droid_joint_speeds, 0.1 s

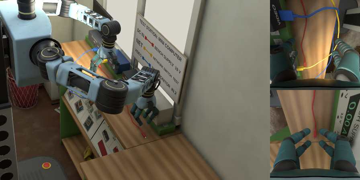R joints 99 71 -114 111 87 -74 42, 429 -321 73, 0 1 -100, 100 -4 0, 21, tips 19 -19 131, 19 18 131, -19 18 131, -19 -18 131. L joints 72 26 -82 100 80 -94 72, 415 50 85, -10 0 -99, -99 1 10, 97, tips 19 57 131, 19 -56 131, -19 -57 131, -19 56 131. Torso joints 665. Base. Camera -293 -1398 1168, 42 69 -59, 88 -46 10

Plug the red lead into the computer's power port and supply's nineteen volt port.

[-0.21, -0.10, -0.06, -0.11, -0.12, 0.23, 0.02, 0.81, 0.000, 0.000, 0.000, 0.000, 0.000, 0.000, 0.000, 0.000, 0.000, 0.000, 0.000, 0.000, 0.00, 0.00, 0.00, 0.00, 0.00, 0.00, 0.00, 0.13, 0.000, 0.000, 0.000, 0.000, 0.000, 0.000, 0.000, 0.000, 0.000, 0.000, 0.000, 0.000, 0.000, 0.000, 0.000, 0.00]
